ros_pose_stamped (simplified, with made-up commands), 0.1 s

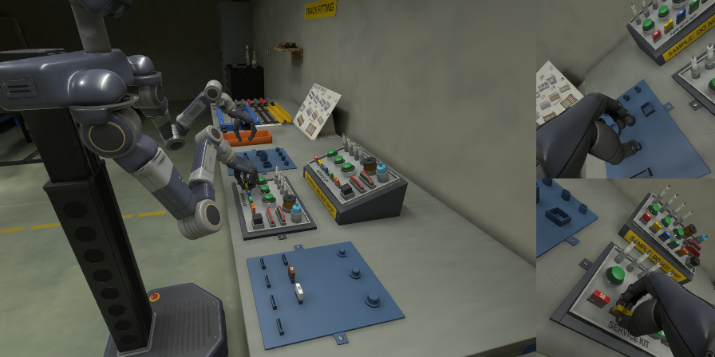R 397 56 33, 2 0 -100, 100 -3 2, 7, tips 15 35 125, 24 56 126, 6 57 126, -10 43 56, -22 41 51. L 432 301 135, 0 0 -100, -100 0 0, 27, tips 15 -26 124, 24 -68 126, 6 -68 125, -10 -40 66, -21 -39 59. Base. Camera 286 -843 544, 19 86 -47, 98 -22 -1
right_pose: {position: {x: 0.3972, y: 0.0565, z: 0.0330}, orientation: {x: 0.718, y: 0.696, z: 0.007, w: 0.009}}
right_gripper: {position: 0.0066}
right_thumb: {thumb_x: 0.0148, thumb_y: 0.0351, thumb_z: 0.1246}
right_index: {index_x: 0.0240, index_y: 0.0565, index_z: 0.1262}
right_middle: {middle_x: 0.0065, middle_y: 0.0569, middle_z: 0.1255}
right_ring: {ring_x: -0.0103, ring_y: 0.0430, ring_z: 0.0561}
right_little: {little_x: -0.0218, little_y: 0.0415, little_z: 0.0512}
left_pose: {position: {x: 0.4321, y: 0.3014, z: 0.1350}, orientation: {x: 0.708, y: -0.706, z: 0.002, w: 0.000}}
left_gripper: {position: 0.0267}
left_thumb: {thumb_x: 0.0150, thumb_y: -0.0260, thumb_z: 0.1242}
left_index: {index_x: 0.0240, index_y: -0.0679, index_z: 0.1256}
left_middle: {middle_x: 0.0062, middle_y: -0.0675, middle_z: 0.1253}
left_ring: {ring_x: -0.0099, ring_y: -0.0402, ring_z: 0.0659}
left_little: {little_x: -0.0213, little_y: -0.0389, little_z: 0.0594}
base: {forward: 0.0000, left: 0.0000, turn_left: 0.000}

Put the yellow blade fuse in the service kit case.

right_gripper: {position: 0.0123}
right_thumb: {thumb_x: 0.0148, thumb_y: 0.0321, thumb_z: 0.1246}
right_index: {index_x: 0.0240, index_y: 0.0605, index_z: 0.1262}
right_middle: {middle_x: 0.0065, middle_y: 0.0609, middle_z: 0.1255}
right_ring: {ring_x: -0.0107, ring_y: 0.0426, ring_z: 0.0556}
right_little: {little_x: -0.0214, little_y: 0.0414, little_z: 0.0512}
left_pose: {position: {x: 0.4322, y: 0.3015, z: 0.1350}, orientation: {x: 0.708, y: -0.706, z: 0.002, w: 0.000}}
left_thumb: {thumb_x: 0.0154, thumb_y: -0.0261, thumb_z: 0.1242}
left_index: {index_x: 0.0240, index_y: -0.0672, index_z: 0.1256}
left_middle: {middle_x: 0.0061, middle_y: -0.0673, middle_z: 0.1252}
left_ring: {ring_x: -0.0099, ring_y: -0.0402, ring_z: 0.0661}
left_little: {little_x: -0.0210, little_y: -0.0390, little_z: 0.0586}
